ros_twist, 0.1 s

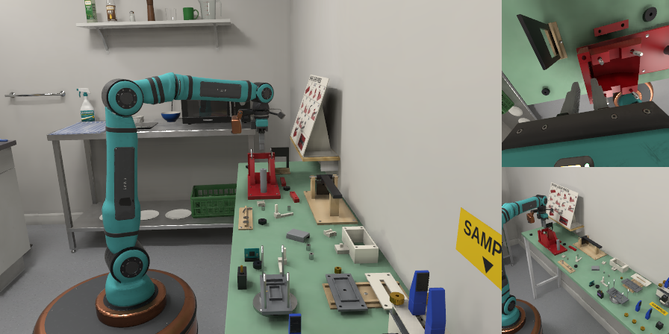R 518 386 138, 0 0 -100, 19 -98 0, 21. Camera 761 -1204 490, -17 95 -26, 98 17 -3

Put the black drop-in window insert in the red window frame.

twist: {linear: {x: 0.105, y: 0.139, z: 0.112}, angular: {x: 0.00, y: 0.00, z: 0.00}}
gripper: {position: 0.021}
